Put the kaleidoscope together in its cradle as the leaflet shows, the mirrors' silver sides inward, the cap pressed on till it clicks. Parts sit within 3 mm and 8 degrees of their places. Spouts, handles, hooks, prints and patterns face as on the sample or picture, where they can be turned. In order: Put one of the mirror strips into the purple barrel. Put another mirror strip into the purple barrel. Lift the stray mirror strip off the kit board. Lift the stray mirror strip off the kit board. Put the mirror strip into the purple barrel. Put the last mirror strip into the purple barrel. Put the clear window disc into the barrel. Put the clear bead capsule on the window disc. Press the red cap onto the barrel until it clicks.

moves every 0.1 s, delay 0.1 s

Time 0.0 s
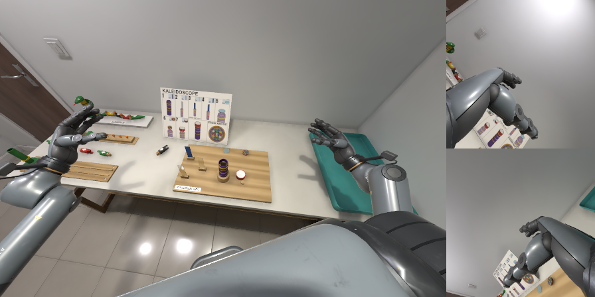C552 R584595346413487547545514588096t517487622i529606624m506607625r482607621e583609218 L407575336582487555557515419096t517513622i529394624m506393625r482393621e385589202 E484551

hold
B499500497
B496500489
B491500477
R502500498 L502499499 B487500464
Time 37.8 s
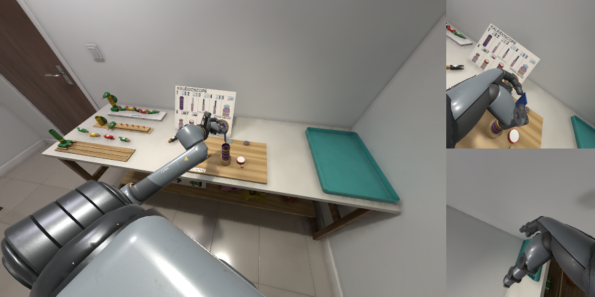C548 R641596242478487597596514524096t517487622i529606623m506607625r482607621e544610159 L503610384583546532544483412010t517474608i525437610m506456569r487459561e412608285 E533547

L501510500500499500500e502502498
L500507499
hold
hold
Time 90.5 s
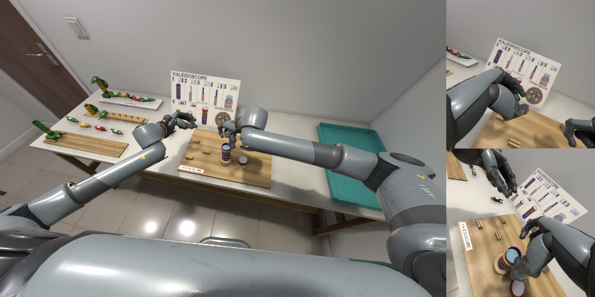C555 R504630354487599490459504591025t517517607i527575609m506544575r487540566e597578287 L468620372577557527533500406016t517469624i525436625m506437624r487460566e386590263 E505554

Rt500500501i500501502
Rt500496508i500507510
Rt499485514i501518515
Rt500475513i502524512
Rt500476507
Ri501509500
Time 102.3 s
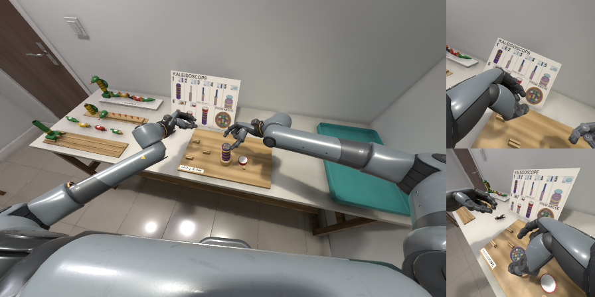C555 R508629353435571473476514596039t517508624i527584625m506544575r487540566e608571280 L468620372577557527533500406016t517469624i525436625m506437624r487460566e386590263 E505554

R518513494501517501500
R518513495500518501500
R518514495500518500500
R517514495501517500500
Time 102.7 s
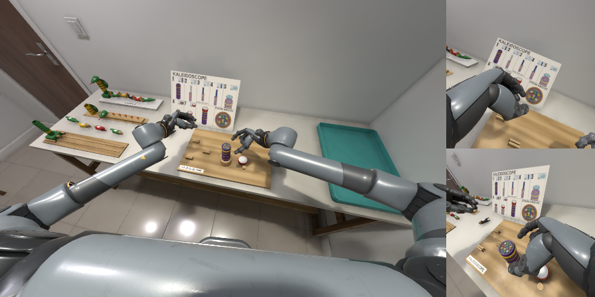C555 R515635351430571491500513599040t517508624i527584625m506544575r487540566e611582267 L468620372577557527533500406016t517469624i525436625m506437624r487460566e386590263 E505554

R517513495501517500500
R517514495501518500500
R516514495501518500500
R516514495501517500500
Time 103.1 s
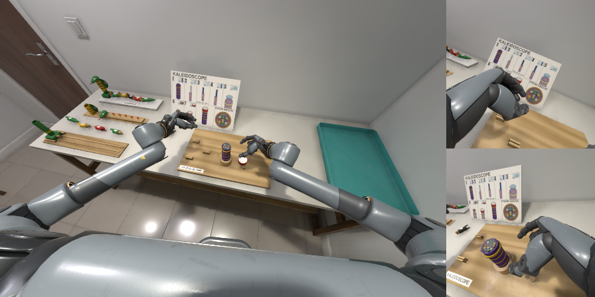C555 R523640350430571511527512596040t517508624i527585625m506544575r487540566e609595253 L468620372577557527533500406016t517469624i525436625m506437624r487460566e386590263 E505554

R515514495501517500500e484522473
R513515495501518500500e481522475
R509517496501517500500e477522478
R504518497501516500500e475521482
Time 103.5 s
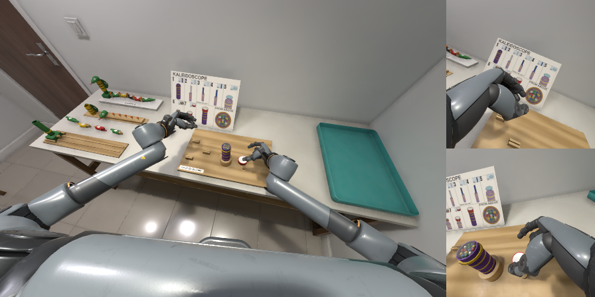C555 R530647348436570530551511585040t517508624i527585625m506544575r487540566e602606241 L468620372577557527533500406016t517469624i525436625m506437624r487460566e386590263 E505554

R500520500501513500500
R496522502500509500500
R496518502
R497512501
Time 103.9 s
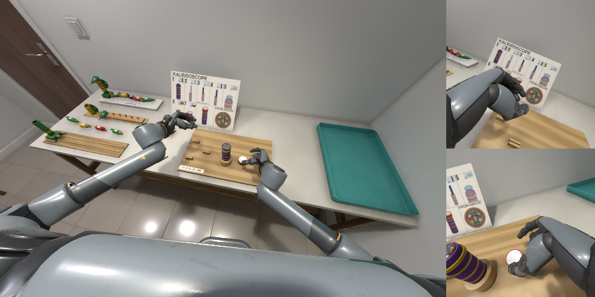C555 R531655349442570543567510573040t517508624i527585625m506544575r487540566e591614236 L468620372577557527533500406016t517469624i525436625m506437624r487460566e386590263 E505554

R498505501
R499501500
hold
hold
hold
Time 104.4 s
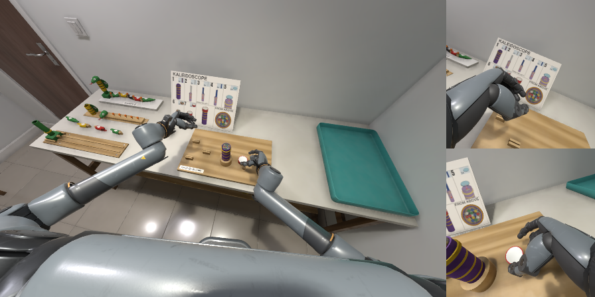C555 R530658349443570543568510573040t517508624i527585625m506544575r487540566e589615236 L468620372577557527533500406016t517469624i525436625m506437624r487460566e386590263 E505554

R498504501500501499500t500504500i500498500
R496509503t500509500i499493500m500500499r500500499
R493515506t500503500i500498500m500500501r500500501
R491519507t501506500i500494500m500500499r500500499
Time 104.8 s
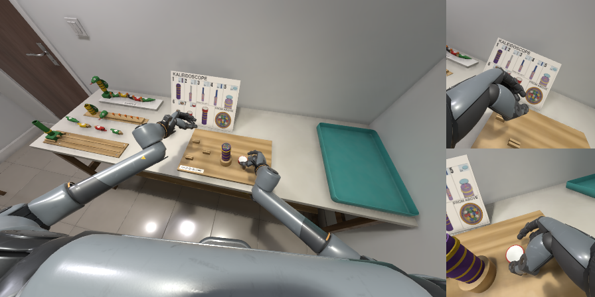C555 R529661350444570543568510572033t517513624i527580625m506544574r487540566e587616236 L468620372577557527533500406016t517469624i525436625m506437624r487460566e386590263 E505554

R493516505t500497500i500502500m500500501r500500501
R495510504t500499500i500498500e495502505
R498505502t500503500i500495500
R500502500i499495500
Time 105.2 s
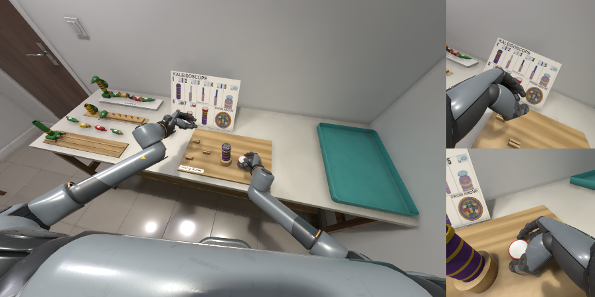C555 R526667352444570543568510572032t517513624i526579625m506544575r487540567e583618239 L468620372577557527533500406016t517469624i525436625m506437624r487460566e386590263 E505554

Rt500505500i500495500
Rt500506499i499494499m500500499r500500499
Rt501518497i499481496m500500497r500500497
Rt502531493i497470491
Rt503533491i497468489m500500497r500500497
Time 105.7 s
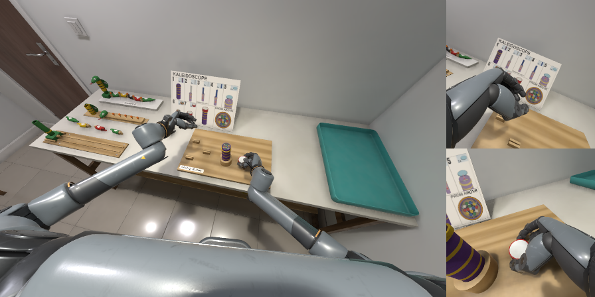C555 R526668352444570543568510572027t517516623i526575625m506544574r487540566e583618239 L468620372577557527533500406016t517469624i525436625m506437624r487460566e386590263 E505554

Rt504535490i497467488m500500497r500500497
Rm500500497r500500497
Rt506534490m500500497r500500497
Rm500500497r500500497
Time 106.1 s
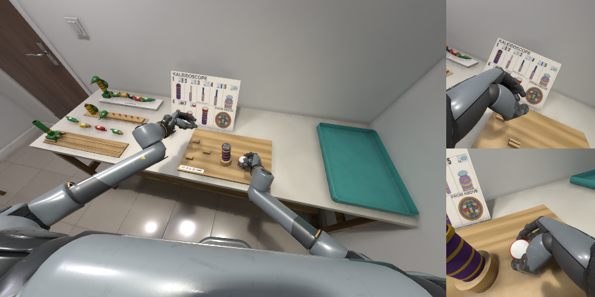C555 R526667352444570543568510572025t514518623i526574625m506544570r487540562e583618239 L468620372577557527533500406016t517469624i525436625m506437624r487460566e386590263 E505554

hold
Rm500500497r500501498
hold
Ri497466488m500500497r500501498
R501497500
R501491500
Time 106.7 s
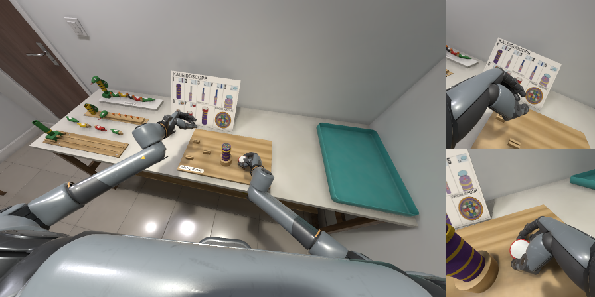C555 R526667352444570543568510572025t515518623i526574625m506544565r487541558e583618239 L468620372577557527533500406016t517469624i525436625m506437624r487460566e386590263 E505554

R500482500t508533491m500501499r500502499
R499473500500499500500
R499463500500498500500e515492505
R498455501500497500500e517490509
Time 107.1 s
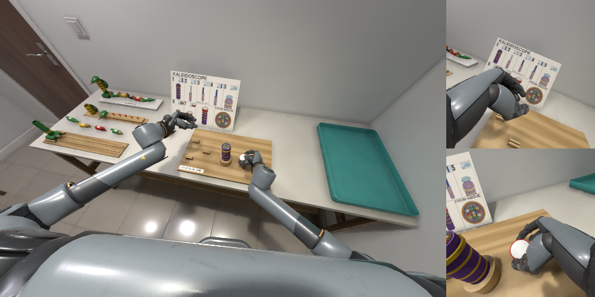C555 R526660352444570543568510573025t514518623i526574625m506545563r486543556e585617239 L468620372577557527533500406016t517469624i525436625m506437624r487460566e386590263 E505554

R492453501500497501500e512492512
R485453501500497501500
R478455500499496500500t509533490
R471459500499496500500
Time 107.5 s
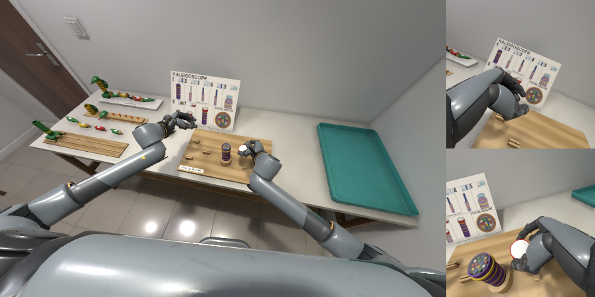C555 R523640352441570541565510575025t514518623i526574625m506545563r486543556e590614244 L468620372577557527533500406016t517469624i525436625m506437624r487460566e386590263 E505554

R468464501500497500500e487500525
R469468501500497501500e486500525
R474476500499497501500e486500520
R479484500e488500515
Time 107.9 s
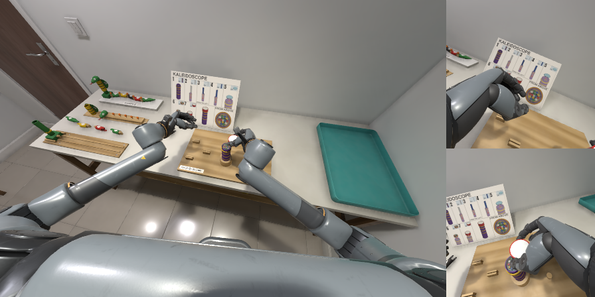C555 R510623353439570537561511579025t516518623i526574625m506545563r486543556e585614254 L468620372577557527533500406016t517469624i525436625m506437624r487460566e386590263 E505554

R487496500500498500500
R493507500
R498517500
R500522500
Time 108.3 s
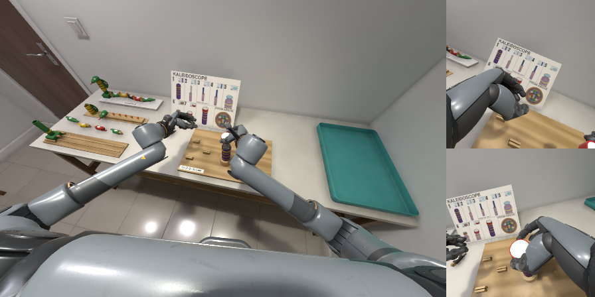C555 R503621353438570535559512580025t516518623i526574625m506545563r486543556e582614258 L468620372577557527533500406016t517469624i525436625m506437624r487460566e386590263 E505554

R500518500
R500512500
hold
hold
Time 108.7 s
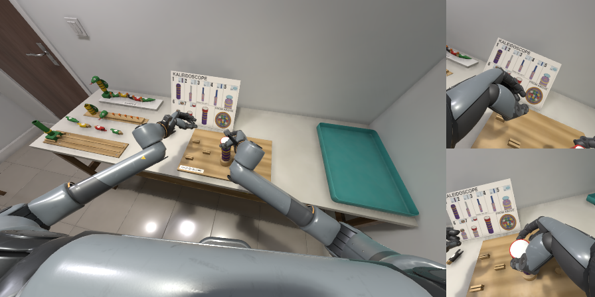C555 R503629353438570535559512580025t516518623i526574625m506545563r486543556e581615255 L468620372577557527533500406016t517469624i525436625m506437624r487460566e386590263 E505554

R500500500
hold
hold
hold
R499503501497499495500
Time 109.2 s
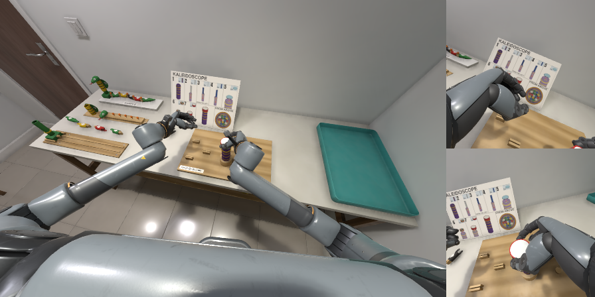C555 R503629353438570535559512580025t516518623i526574625m506545563r486543556e581615255 L468620372577557527533500406016t517469624i525436625m506437624r487460566e386590263 E505554

R498506503494499489500
R497506503493499488500e494494522
R497504503494499490500
R498503501496500494500
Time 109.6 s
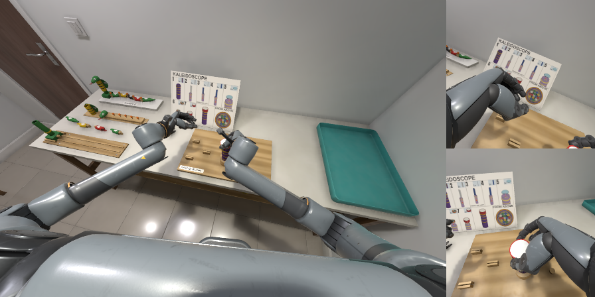C555 R503632354448581528559510580025t516518623i526574625m506545563r486543556e579613261 L468620372577557527533500406016t517469624i525436625m506437624r487460566e386590263 E505554

R500503499498500497500
R503501498499500499500
R505500498
R503501498501500501500
